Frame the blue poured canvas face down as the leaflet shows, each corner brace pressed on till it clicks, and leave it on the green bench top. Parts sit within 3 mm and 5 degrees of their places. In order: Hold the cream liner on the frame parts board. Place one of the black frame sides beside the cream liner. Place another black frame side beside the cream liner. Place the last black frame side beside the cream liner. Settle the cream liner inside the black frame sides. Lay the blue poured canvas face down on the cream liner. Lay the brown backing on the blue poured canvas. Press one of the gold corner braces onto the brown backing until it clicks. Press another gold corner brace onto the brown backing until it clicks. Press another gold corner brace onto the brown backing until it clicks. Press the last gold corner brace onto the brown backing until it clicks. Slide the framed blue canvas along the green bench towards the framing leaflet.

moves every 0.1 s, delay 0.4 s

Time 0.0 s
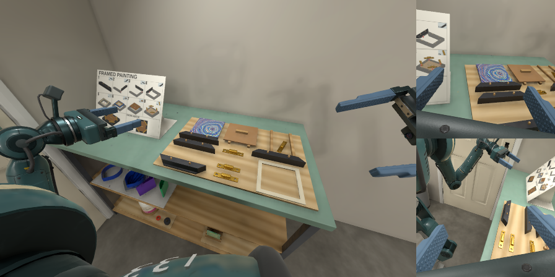C539 R562539297407534512497460592110e624574238 L438560348554520582583507444110e415612264

hold
B501498500
B503493500
B507487501
B510481501
B513475501
B515471501
B516468501
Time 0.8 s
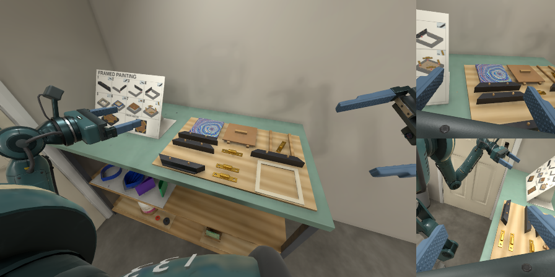C539 R562539297407534512497460592110e623574238 L438560348554520582583506444110e415612264

B517466501
B518465501
B517467501
B515469502
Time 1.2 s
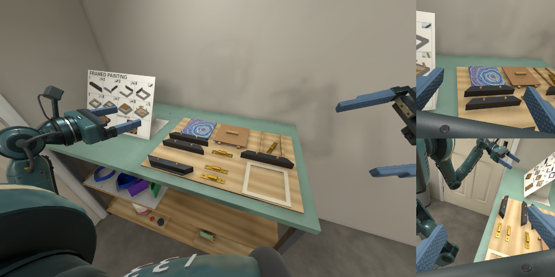C539 R562539297407534512497460592110e622574238 L438560348554520582583507444110e413612264

B513473502
B511478501
B509484500
B506490500
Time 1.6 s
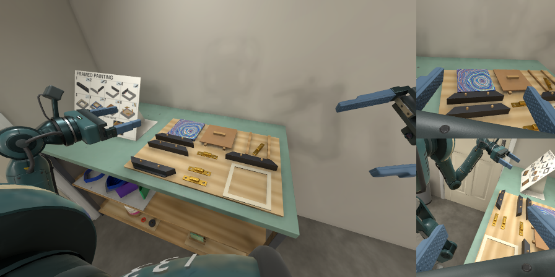C539 R562539297407534512497460592110e623574238 L438560348554520582583507444110e415612264

hold
hold
hold
R492511506498503496481
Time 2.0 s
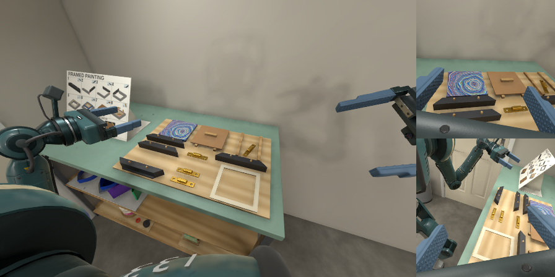C539 R562539297407534512497460592110e623574238 L438560348554520582583507444110e414612264

R484523512495506493500
R476533517492508489500
R471540521491510487500
R469544523490511486500
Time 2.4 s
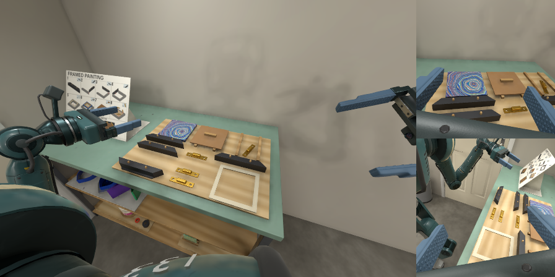C539 R561539297407534512497460592110e624574238 L438560348554520582583507444110e416612264

R469545522490511485500
R470546522489511486500
R471546521489511487500
R471547521489511487500
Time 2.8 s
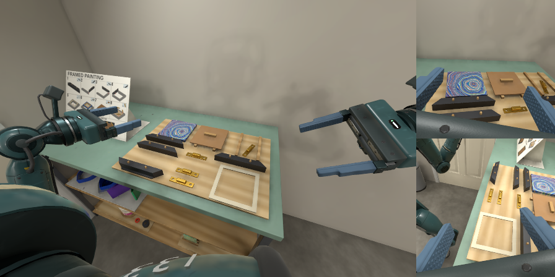C539 R552552304415549518502470595091e622574241 L438560348554520582583507444110e415612264

R471546520489511487500
R474543518489510489500
R476541517490510490500
R481533514492508491500
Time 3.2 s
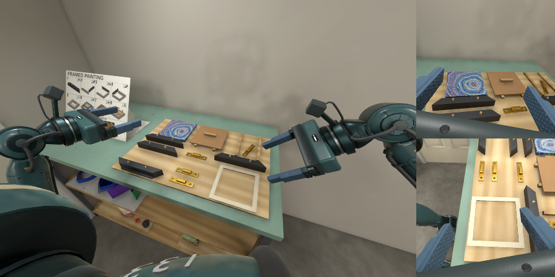C539 R537575315432571521515486598091e617574252 L438560348554520582583507444110e415612264

R485524510494506493500
R492513505
R498505502
R500501500500500500500
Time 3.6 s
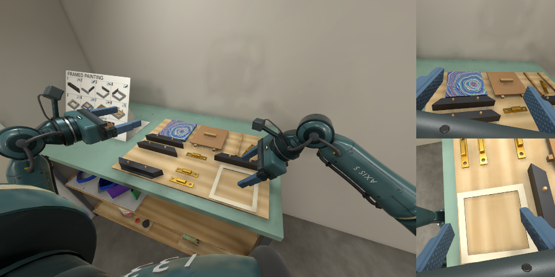C539 R526593322448584517528497596091e606576263 L438560348554520582583507444110e415612264

hold
R500502500 L499501501499499500460
R501512501500501500500 L496505505495493500460
R503523503 L493509511491486501460
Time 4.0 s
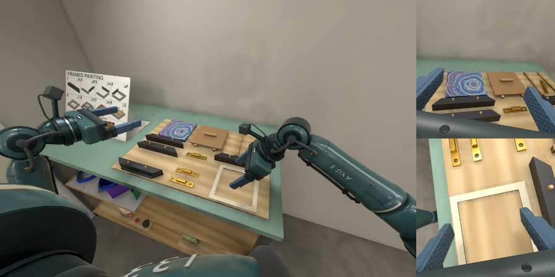C539 R523598324453587516532500595091e601576267 L438560348554520582583507444110e415612264

R503527503500501500500 L490514516486478502460
R502524502 L487518519482473502460
R500519500 L484520519480471501463e490485529
R500513500 L484520518480470501500e484478533
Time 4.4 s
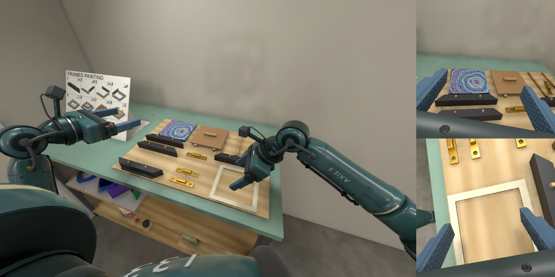C539 R524602325453587516532500595091e601577267 L437561349548525585587504450096e415612264

R500509500 L484521516480469502500e470465531
R500507500 L484522512480469501500e466457529
R500504500 L485524505481469497500e474459526
R500501500500500500517 L488526498482470493500e485468522
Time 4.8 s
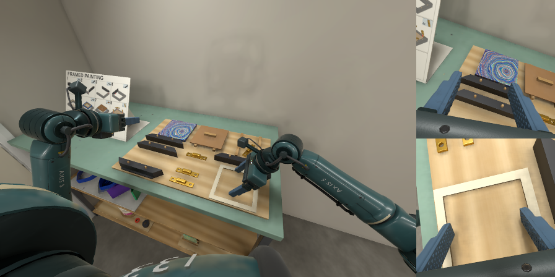C539 R524611325453587516533500594091e601581264 L431569357512549586599497488060e410607272

R500500500 L491525491484470489500e486470516
R500500500 L495523485485470486500e477460510
L497521481486470484500e474454505
L497520479486469484500e480460502
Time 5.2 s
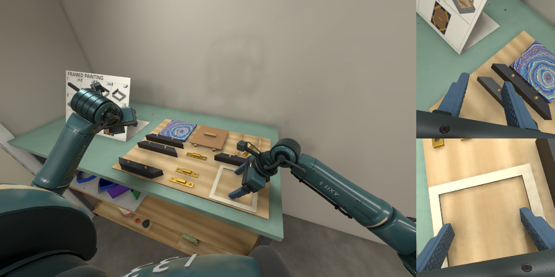C539 R524614325453587516533500594091e601583263 L424579361476572565594500534045e398591284

L499518479487471485500e489474501
R500498500 L501515481488475487500e493483500
R500488500 L501512485490479489500e494486499
R502474500 L501508489493484491500e495491497
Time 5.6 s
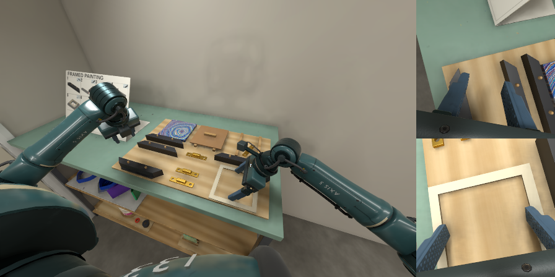C539 R524614325453587516533500594105e601583263 L422588355469587539572495569045e389575289

R508464498 L501505494496492495500e497495498
R517461494
R532471490
R544483486 L501499500500500500500
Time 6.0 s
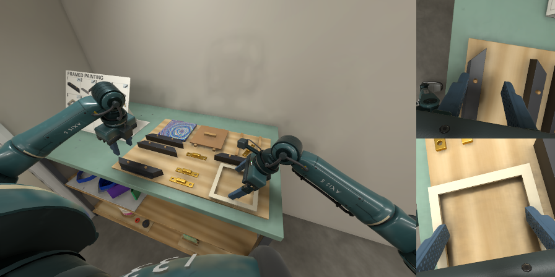C539 R524612325453587516533500594105e601582264 L422594347477597512540498592045e385565289

R550491484e528496469
R551494483 L500500500
R551497483
R551498484
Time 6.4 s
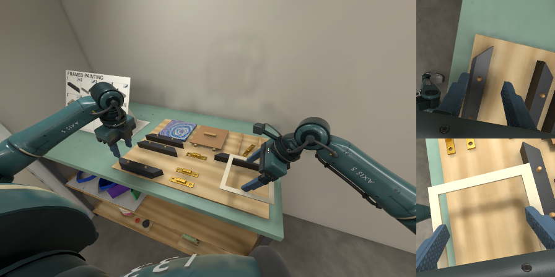C539 R535596322453587517533500594105e607575263 L422596346480598507533500594045e385564288

R551499485
R551500484
R551502484
R551503484499501499500
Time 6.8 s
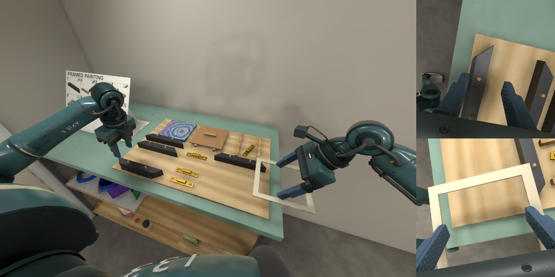C539 R554594316453587517533500594105e619573248 L422596346481598506533500594045e385564289

R547504485
R542504486
R535503489
R526502492
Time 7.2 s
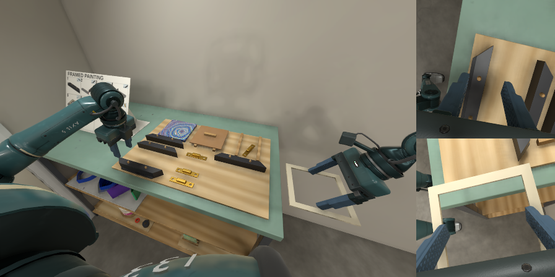C539 R580594308453586517533500594105e628569232 L422596346481598507533500594045e385564289

R514501496
hold
R500500500
hold
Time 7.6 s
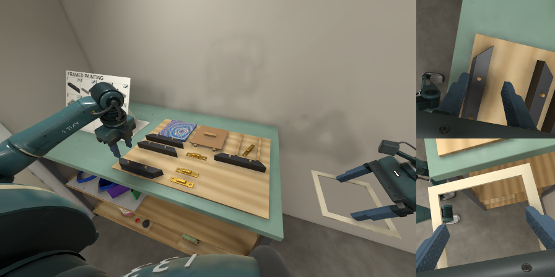C539 R595595303453587517534500594105e631565221 L422596346480598507533500594045e385564289

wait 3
L501500501
hold
L500500500
hold
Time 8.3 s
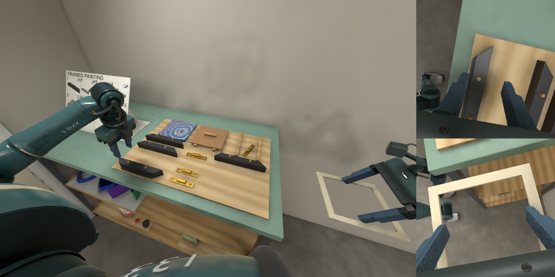C539 R599595301453587516534500594105e631564220 L422596346480598507533500594045e385564289

hold
L498514498e492489493
L495528495
L495531495
L498528497
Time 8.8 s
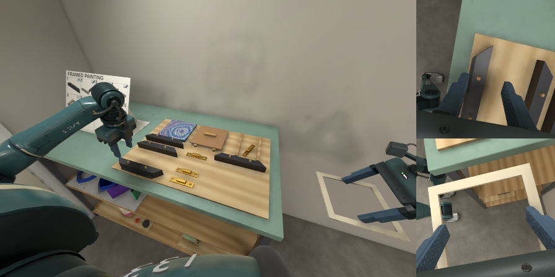C539 R599595301453587516534500594105e631564220 L422596346480598507533500594045e385564289

L500523499
L500517500501499500470
L500509500
L500503500500500500500
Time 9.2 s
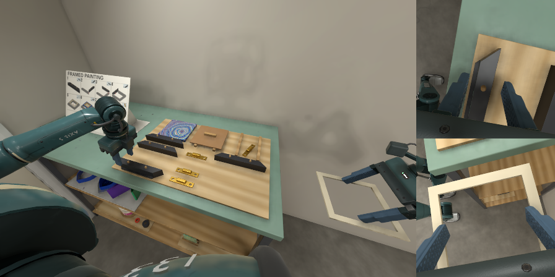C539 R599595301453587516534500594105e632564220 L421606344480598507533500594045e382561285

hold
hold
hold
L500498500
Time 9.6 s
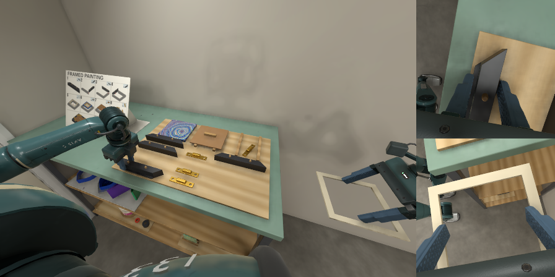C539 R599595301453587516534500594105e632564220 L420612344480598507532500595034e381562284

L500489500
L501478499
L507467497
L514461494500502500500e504493510
L526470490500514500500e505491512
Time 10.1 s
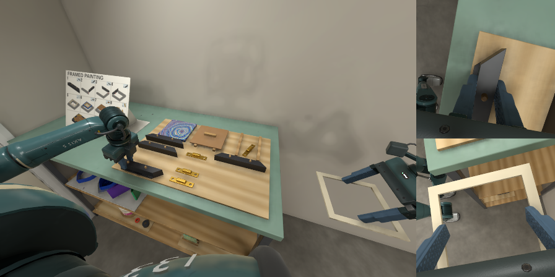C539 R599595301453587516534500594105e631564220 L420612344480598507532500595024e381562284

L536484487499526500500e506495512
L542493485499534500500e507502512
L543496485500536499500e509502513
L543497486500537499500e512505515
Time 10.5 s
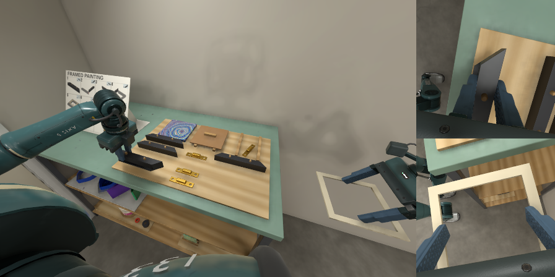C539 R599595301453587516534500594105e632564220 L424599343480598508534499594024e382559286

L543496486500538500500e513502517
L543497485500538500500e515504518
L543497484500537499500e516503518
L543498484499537499500e518504519
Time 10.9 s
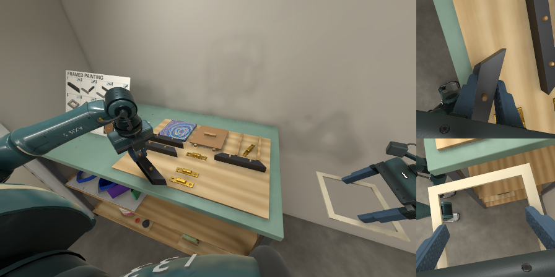C539 R599595301453587516534500594105e631564220 L443594336487598517577500564024e385559292

L542498484500537500500e521502520
L543499484500537500500e523503521
L544500483500537499500e528503521
L545501483499537499500
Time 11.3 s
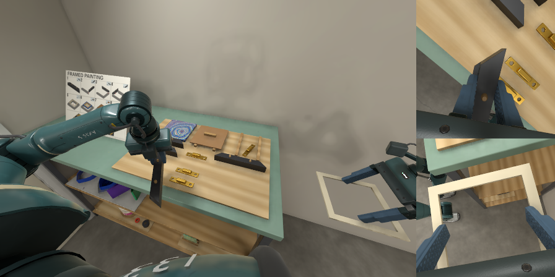C539 R599595301453587516534500594105e631564220 L460593331496598521598500519024e392561300

L546501482500538499500e534504520
L546502481500537500500e535499520
L546503481500537500500e538499519
L546504482500537499500
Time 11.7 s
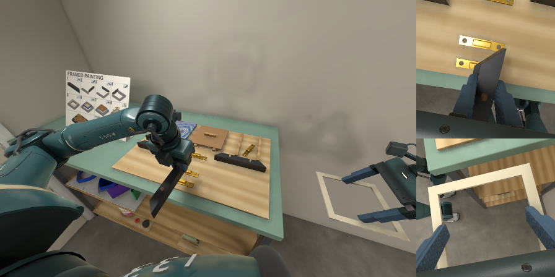C539 R599595301453587516534500594105e631564220 L481592323509598519590500456024e403562309

L546505482500537499500
L545504481500538499500
L544504481500537499500
L540504482500533499500
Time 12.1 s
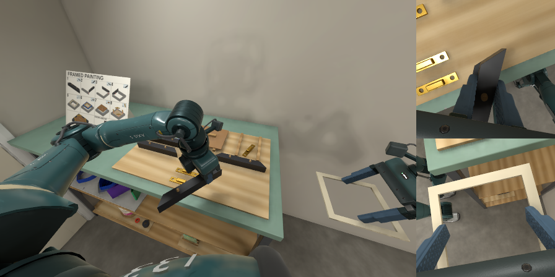C539 R599595301453587516534500594105e631564220 L501594315517598511552500415024e419563319

L535504485500529500500
L527503488500523500500
L520502492500517499500
L510501496500509499500
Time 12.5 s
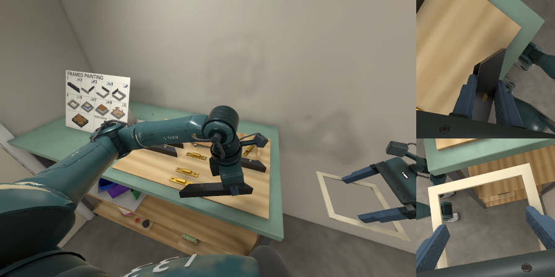C539 R599595301453587516534500594105e631564220 L521596307521598500499500400024e437565323

L503500499
hold
hold
L499508500
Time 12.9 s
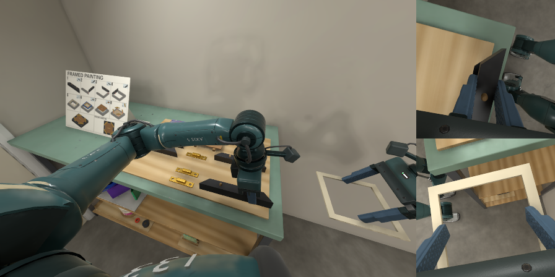C539 R599595301453587516534500594105e631564220 L532597303520598493468500405024e450565324

L498518500501500501500
L498522500
L499521500
L500520501
L500518501
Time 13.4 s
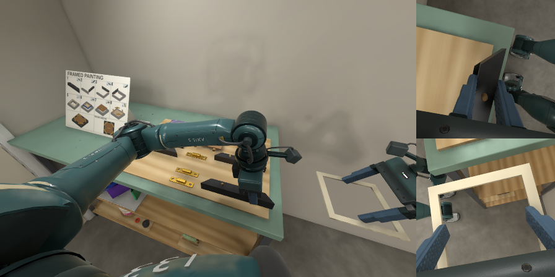C539 R599595301453587516534500594105e631564220 L532598302520598493467500405024e451566324

L499515500
L500511500
L500506500
hold
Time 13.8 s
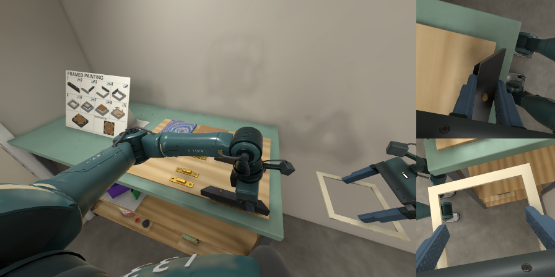C539 R599595301453587516534500594105e631564220 L532608302519598494467500406024e449570323

hold
L500500500
hold
hold
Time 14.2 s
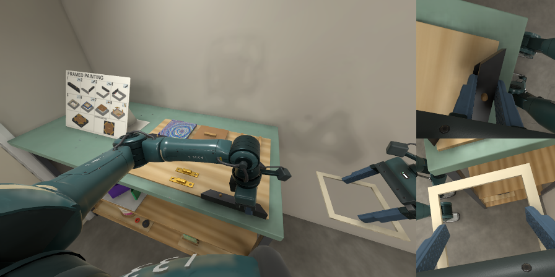C539 R599595301453587516534500594105e631564220 L532612303519598494467500406024e448572322

hold
L500500500500500500510
L500500500500500500507
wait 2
L500495500
L501484500
L501472504
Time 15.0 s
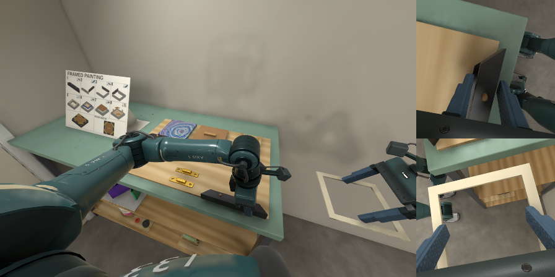C539 R599595301453587516534500594105e631564220 L532612303519598494467500406031e448572322

L500463514499501499500
L500464527498501496500
L501476541497500492500
L501488551497500489500
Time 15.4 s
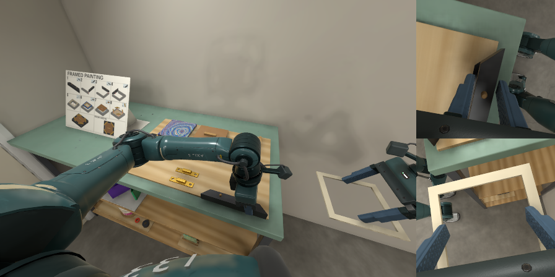C539 R599595301453587516534500594105e632564220 L532609303519598494467500406031e449571322

L501496555496500489500
L501499555497500489500
L500501551497500490500
L500503545497500491500
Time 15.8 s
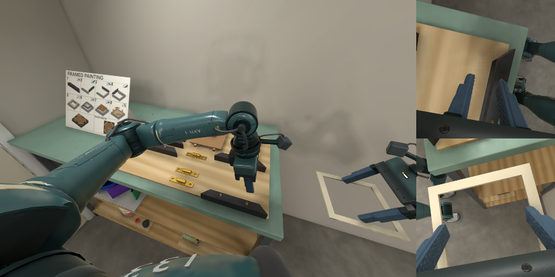C539 R599595302453587516534500594105e631564220 L532595314525596491467500406031e446564324

L500503536498500493500
L500502525499500495500
L501501512
hold
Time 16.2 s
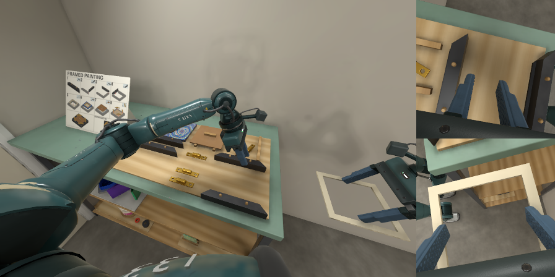C539 R599595301453587516534500594105e631564220 L532594337540590485466500406031e440565324

hold
hold
hold
hold
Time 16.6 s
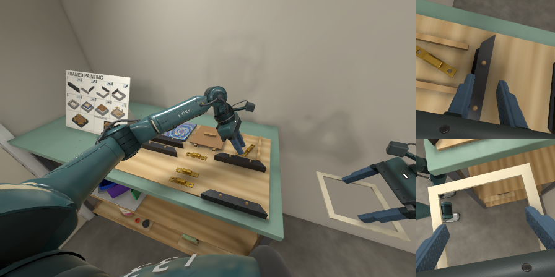C539 R599595301453587516534500594105e631564220 L532595348547587483466500406031e441566323

L499499500
hold
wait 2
L501514501500499500515
L502527502
